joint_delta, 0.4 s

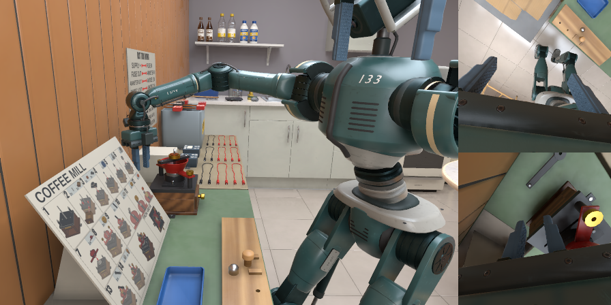R joints 102 56 -120 69 -76 75 67, 523 -450 904, -1 1 -100, -85 -52 0, 28. L joints 146 52 -105 100 -51 113 -129, 350 261 1249, 0 0 -100, 0 -100 0, 110. Torso joints 384. Base. Camera 690 553 1224, -42 -87 -26, -90 43 3

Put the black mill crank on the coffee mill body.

R461499495454509466625500 B500500500
